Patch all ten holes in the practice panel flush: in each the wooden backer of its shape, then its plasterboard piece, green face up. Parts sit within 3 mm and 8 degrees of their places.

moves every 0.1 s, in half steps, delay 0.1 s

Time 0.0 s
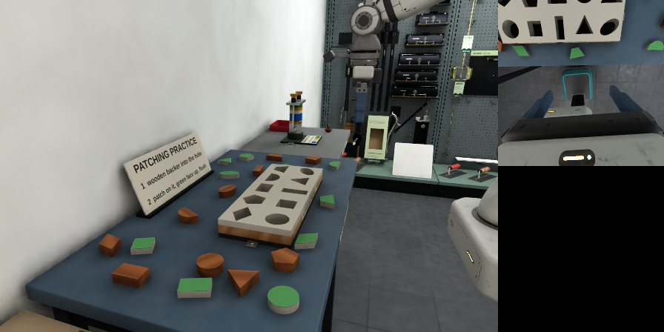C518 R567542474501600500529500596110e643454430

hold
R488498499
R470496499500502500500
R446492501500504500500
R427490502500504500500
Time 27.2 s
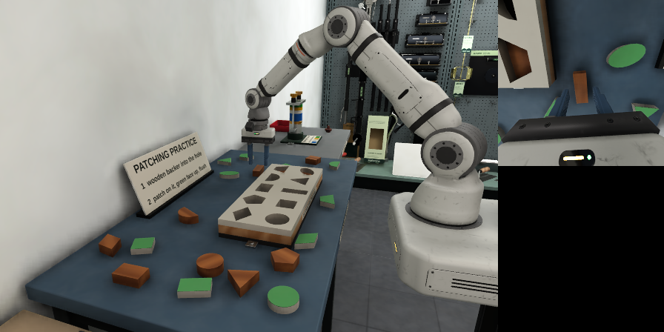C518 R503597542500600500404501527045e558486489

R500512500
R500502500500500500496
hold
R500498500500500500496
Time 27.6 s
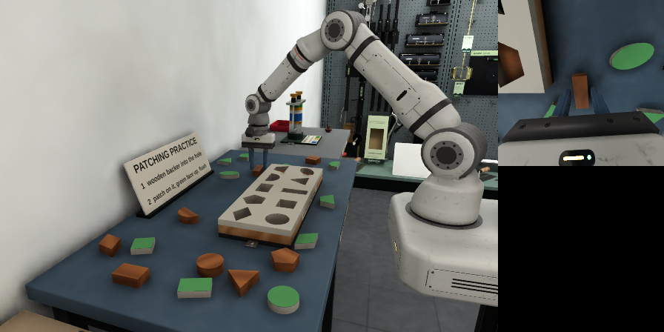C518 R503601542501600500404501527037e557488490

hold
R500500500500500500496
hold
R502500499500500500496
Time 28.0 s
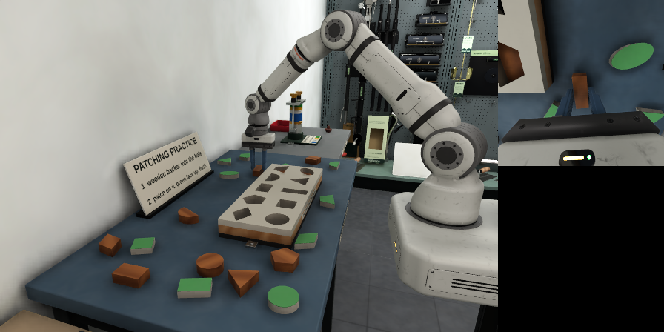C518 R503601542501600500404501527029e557488490

hold
R500500500500500500496
R500496500
R501480497500502500500
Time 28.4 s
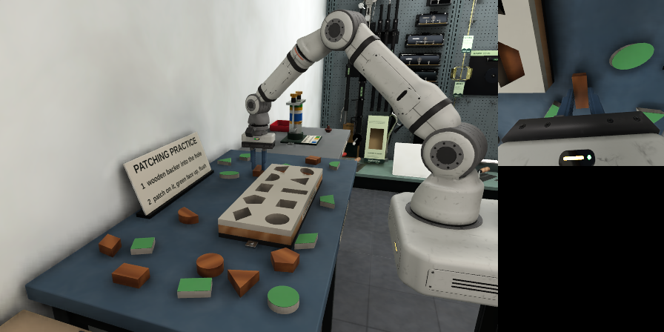C518 R503601542501600500404501527026e557488490

R504458494500504500500
R508440476500514500500
R514432457500528500500
R522440433500546500500
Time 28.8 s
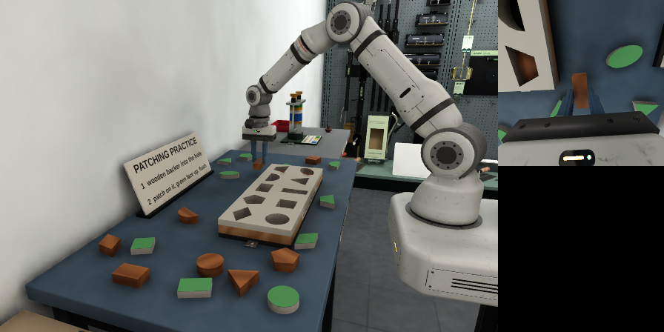C518 R504591538500600500406500534026e560483487

R528456414498558501500
R530474406498562501500
R532486405500562500500
R530496406499564498500
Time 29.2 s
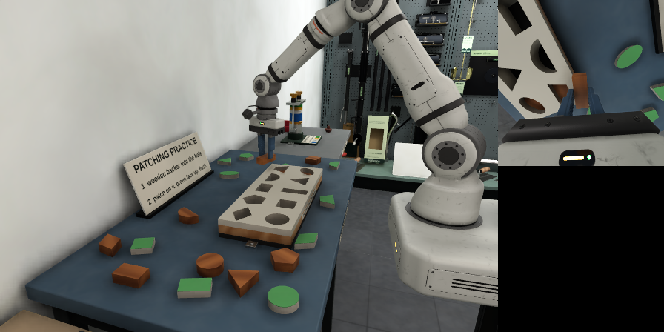C518 R510583521500600500427500569026e567472475

R529498404497564499500
R529500404498564501500
R532500405500564500500
R532500405500564500500
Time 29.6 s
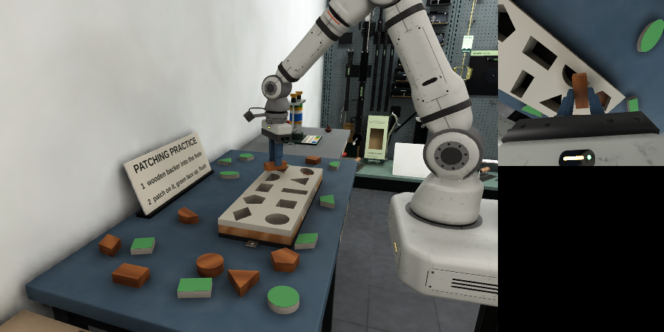C518 R516583501500600500466500594026e574465463

R529498404497564499500
R529500404497564499500
R531502407497562499500
R525508422498552501500
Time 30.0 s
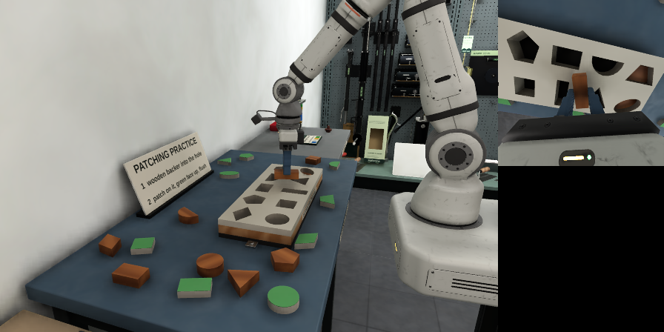C518 R522583481501600500512500599026e581460453

R518514443498540501500
R510516468498522501500
R504516487499510498500
R501510497
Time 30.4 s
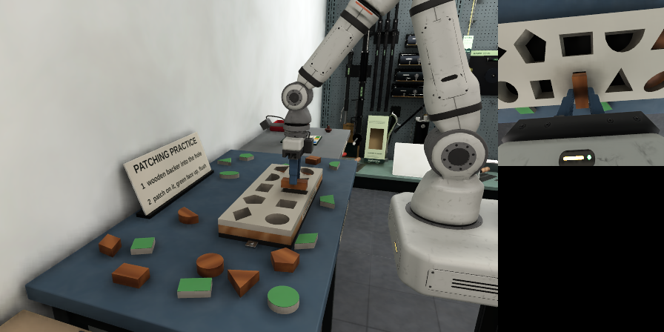C518 R526586470500600500535500594026e584459448

R498504501500500500500
hold
hold
hold
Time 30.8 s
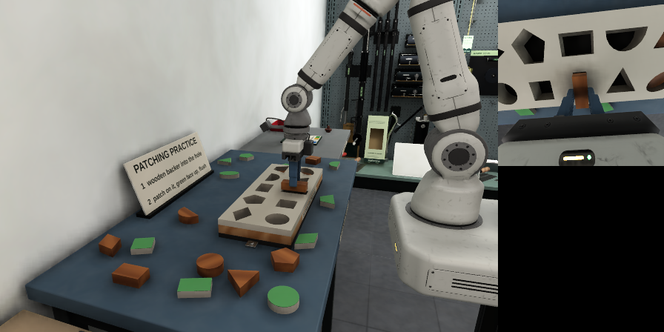C518 R526587470501600500536500593026e583459449

R500500500
R502502499
R502506499500498500500
R500508500
R500510500
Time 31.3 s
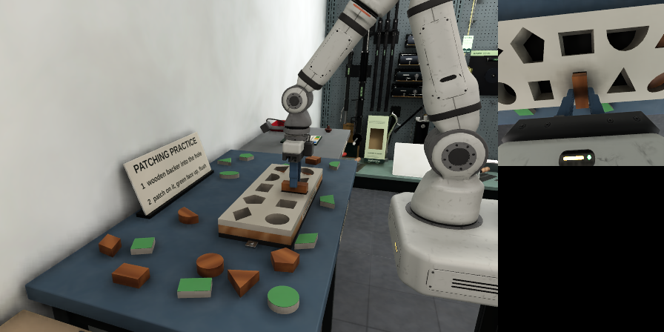C518 R526588470501600500535500594026e583459449

R500510500
R500510500
R500510500
R500510500
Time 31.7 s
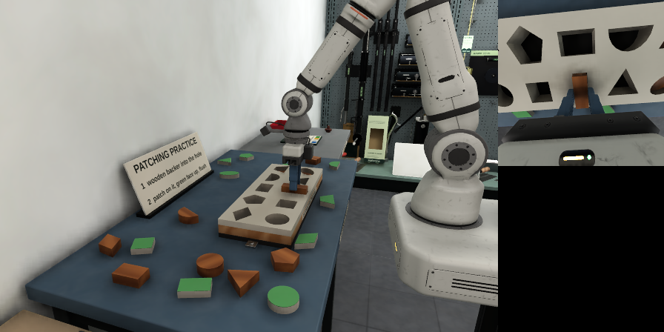C518 R526590470501600500535500594026e581460449

R500512500
R500510500
R500506500
hold
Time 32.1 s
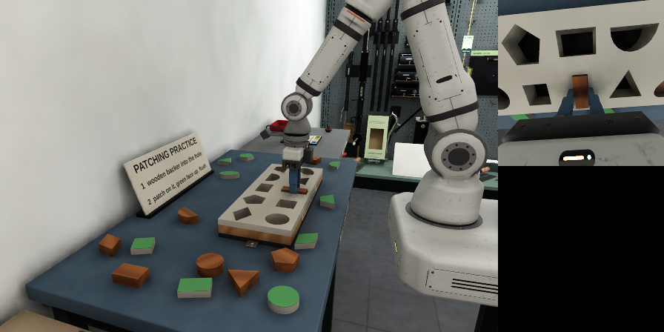C518 R526592470501600500535500594026e579460450

hold
hold
R500500500500500500510
R500500500500500500507
hold
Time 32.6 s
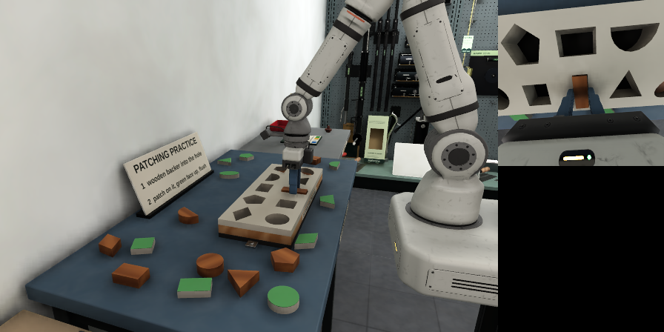C518 R526593470501600500535500594031e579460450

hold
R500490496500500500540
R499474489500502500540
R493466470500506500540
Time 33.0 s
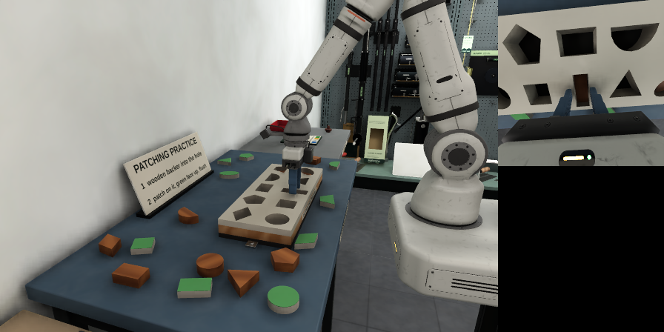C518 R526591469501600500535500594039e579460450

R489470443500510500533
R483480419500514500500
R480490405500518500500
R480496400498518501500
